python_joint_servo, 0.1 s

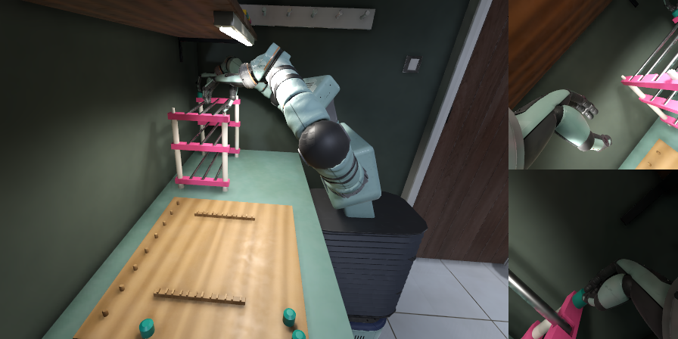R joints 134 79 -77 64 106 -74 39, 730 -367 351, 39 0 -92, 92 1 39, 1, tips 13 32 104, 17 45 105, 3 47 105. L joints 153 84 -77 111 113 -93 83, 541 170 384, 42 -7 -90, -89 16 -43, 40, tips 13 -11 105, 17 -64 105, 4 -65 106. Torso joints 71. Base. Camera 391 875 512, 4 -90 -42, -100 -6 4
right.servo_j([2.339, 1.373, -1.347, 1.121, 1.855, -1.287, 0.672])
right.gripper.move(0.001)
right.move_thumb(0.013, 0.032, 0.104)
right.move_index(0.017, 0.045, 0.105)
right.move_middle(0.003, 0.047, 0.105)
left.servo_j([2.679, 1.465, -1.346, 1.936, 1.974, -1.622, 1.447])
left.gripper.move(0.040)
left.move_thumb(0.013, -0.011, 0.105)
left.move_index(0.017, -0.064, 0.105)
left.move_middle(0.004, -0.065, 0.106)
torso.move(0.071)
base.move(0.000, 0.000, 0.000)

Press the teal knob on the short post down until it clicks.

right.servo_j([2.338, 1.369, -1.347, 1.114, 1.861, -1.292, 0.671])
right.gripper.move(0.000)
right.move_thumb(0.013, 0.037, 0.102)
right.move_index(0.017, 0.041, 0.103)
right.move_middle(0.003, 0.045, 0.104)
left.servo_j([2.679, 1.463, -1.347, 1.933, 1.975, -1.623, 1.446])
left.gripper.move(0.041)
left.move_thumb(0.013, -0.011, 0.104)
left.move_index(0.018, -0.065, 0.106)
left.move_middle(0.004, -0.065, 0.105)
